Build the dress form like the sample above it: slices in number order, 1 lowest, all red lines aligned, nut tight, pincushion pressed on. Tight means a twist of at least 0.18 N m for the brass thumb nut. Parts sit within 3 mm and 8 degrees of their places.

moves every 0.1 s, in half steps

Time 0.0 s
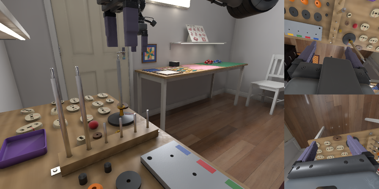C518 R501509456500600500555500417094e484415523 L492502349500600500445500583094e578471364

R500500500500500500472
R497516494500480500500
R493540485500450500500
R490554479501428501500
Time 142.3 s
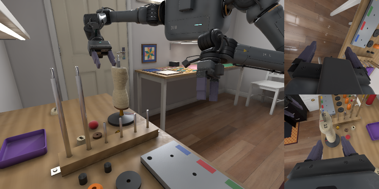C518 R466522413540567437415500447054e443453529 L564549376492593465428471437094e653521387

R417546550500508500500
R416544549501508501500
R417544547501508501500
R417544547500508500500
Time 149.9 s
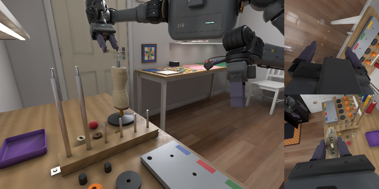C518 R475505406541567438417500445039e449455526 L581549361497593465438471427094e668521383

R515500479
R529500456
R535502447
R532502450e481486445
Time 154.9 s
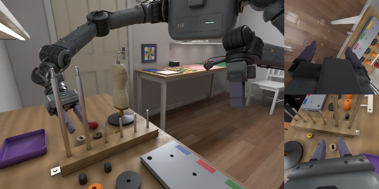C518 R456563355561567457442499418039e455477444 L581549361497593465438471427094e668521383

R501558501
R500542500500502500495
R497524500
R497512500
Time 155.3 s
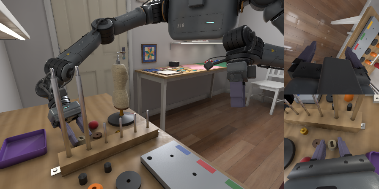C518 R456574355560567456441500419039e460484441 L582549361497593465438471427094e668521383

R500506500
R500504500501502501495
hold
R501504501500500500495
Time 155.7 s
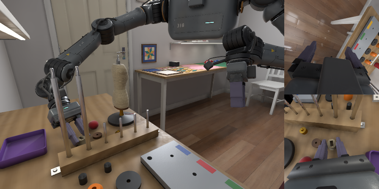C518 R456574355560567456441500419030e460484441 L581549361497593464438471427094e668521383

hold
R503504500500500500495
hold
hold
hold
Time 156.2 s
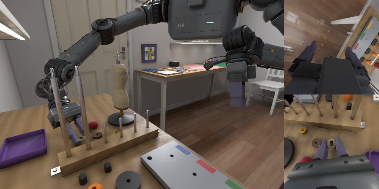C518 R456574355560567456441500419029e460485441 L581549361497593465438471427094e668521383

R503464503
R503424508
R499402530501502501500
R505404552500504500500
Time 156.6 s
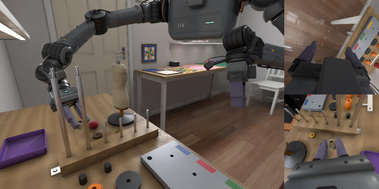C518 R457558359559567455440500420029e451473450 L581549360497593465438470427094e668521384

R513410566500506500500
R516414572501506499500
R513414569500506497500
R511416569500506497500
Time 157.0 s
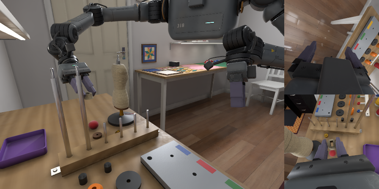C518 R460539374557567452435500424029e441461474 L581549361497593465438471427094e668521384

R513416572500504500500
R513416572500504500500
R512416571501506499500
R516416569501508499500
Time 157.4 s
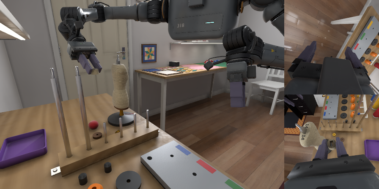C518 R463521390554567449432500427029e440454496 L581549361497593465438471427094e668521384

R530420563500512500500
R547426555500518497500
R560444536500524497500
R562464519500526500500
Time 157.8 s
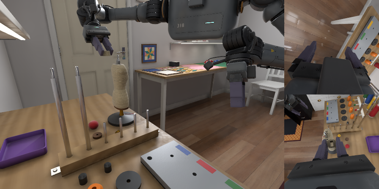C518 R473507400546567441421500438029e445453515 L581549361497594465438471427094e668521384

R545480508500520500500
R523490503499510499500
R508494500499504499500
hold
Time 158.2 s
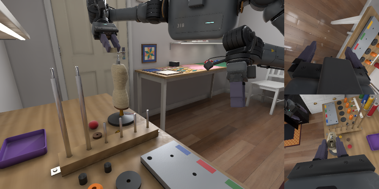C518 R478505401541567438417500445029e446453520 L581549361497593465438471427094e668521383

hold
hold
R514502480
R527504464
R525502463
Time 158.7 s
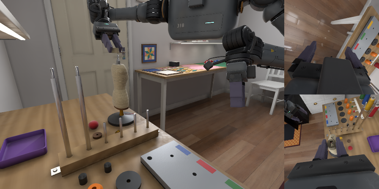C518 R481505397541567438417500445029e445453515 L581549361497593465438471427094e668521383

R518502473
R508502489
R501504499
R500510500
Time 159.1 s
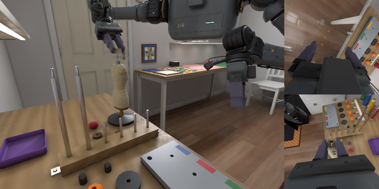C518 R484506393541567438417500445029e443452511 L581549361497593465438471427094e668521383

R500518500
R500526500
R500530500
R500530500
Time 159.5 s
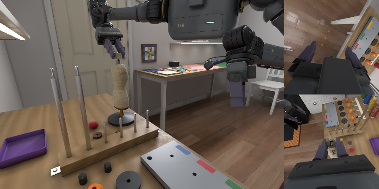C518 R484511393541567438417500445029e443454511 L581549361497593465438471427094e668521383

R500526500e497498497
R501518501
R501516501503502500510
R501508499
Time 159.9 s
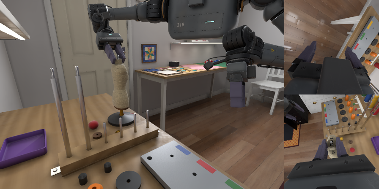C518 R484515394541567438416500445029e443454510 L581549361497593465438471427094e669520384

R500502500500500500500
hold
R500500500
hold
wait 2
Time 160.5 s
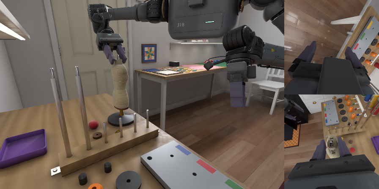C518 R484515393541567438416500445039e443454510 L581549361497593465438471427094e669520384

R479488527
R455478549500500500507
R438476520500498500500
R430482471503496500500
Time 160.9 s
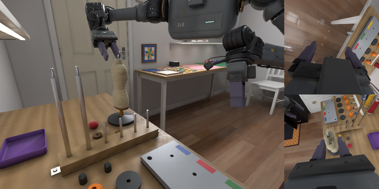C518 R475512399541567438417500445039e445454517 L582550361497594465438471427094e669520384

R443506433507498504500
R464536420511500508500
R485562427514500511500e481490394
R495578436514500511500
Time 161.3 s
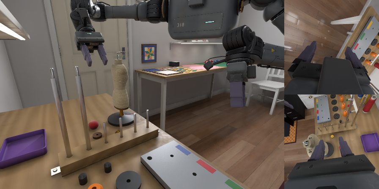C518 R466518384539573444417501444046e441452497 L581549361497593464438471427094e669521384

R499584441513502510500
R502590446513502510500
R505592452513502510500
R507594456510500510500
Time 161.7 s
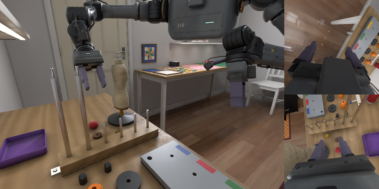C518 R466537372533581452417501444046e441456477 L581549361497593464438471427094e668521383

R504596459509500508500
R500594463510502507500e521534428
R498582470509502506500e521528433
R498566476504500504500
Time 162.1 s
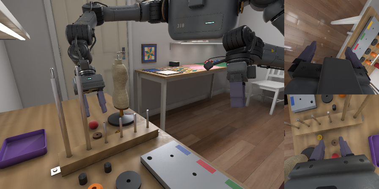C518 R467558363529586458417501445046e445463460 L582549361497593464438471427094e668521383

R498538487
R500512497
hold
R499500501
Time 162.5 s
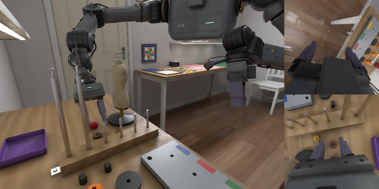C518 R467563362528586458417500444046e446465457 L581549361497593465438471427094e668521383

R500506500
R500530500
R500554500
R500556500
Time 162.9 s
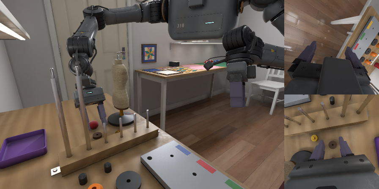C518 R466567362528587458417500444046e447469455 L581549361497593465438471427094e668521383

R500546500
R499526501
hold
hold
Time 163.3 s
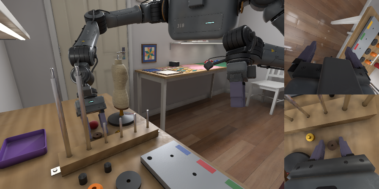C518 R466575362528586458417500444046e449473454 L581549361497593465438471427094e668521383

R500498500501502501494
hold
R500498497500500500500
hold
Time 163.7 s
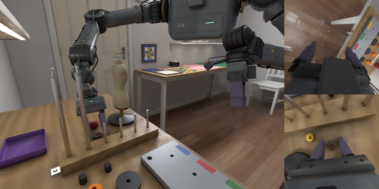C518 R466575362527587459416500445044e449472454 L582549361497593465438471427094e668521383

R500500500500500500494
R501500501500500500494
R500500500500500500494
R500500500500500500494
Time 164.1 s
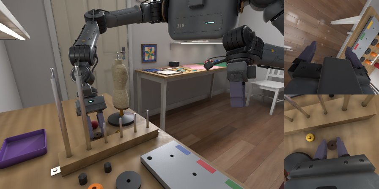C518 R467575362527587458417500445032e449472454 L581549361497593465438471427094e668521383

hold
R500500500500500500494
R500502500500500500494
hold
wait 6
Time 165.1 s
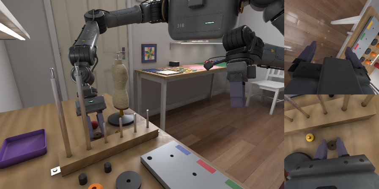C518 R466575362527587458417500445031e449472454 L581549361497593465438471427094e668521383

R500462503500498500500
R500420506500496500500
R493398518500486500500
R492400534501476499500
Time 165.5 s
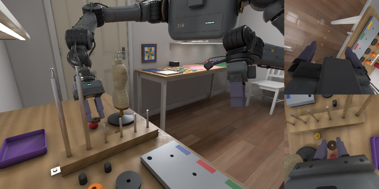C518 R466558365530587460421499439031e445464459 L581549361497593465438471427094e668521383

R492400545501470499500
R493402550500468500500
R492402551500466500500
R491402552501466499500e497436531
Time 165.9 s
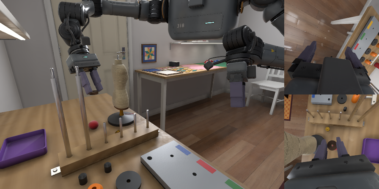C518 R464539374537587467435499424031e442451468 L581549361497593465438471427094e668521383

R493402552501464499500
R502402552501462499500
R525408555501458499500
R543416556500454500500
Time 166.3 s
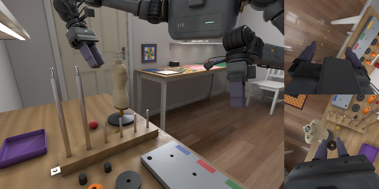C518 R467515388546587481463499407031e443438474 L581549361497593465438471427094e668521384

R551434550500454500500
R551448542503460500500
R537468525503474500500
R519484513500486500500
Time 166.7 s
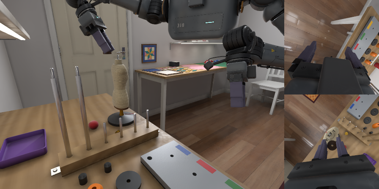C518 R476506395549587493487500401031e445431475 L582549361497593465438471427094e668521384

R509494506
hold
R500498500
hold
R500500500
hold
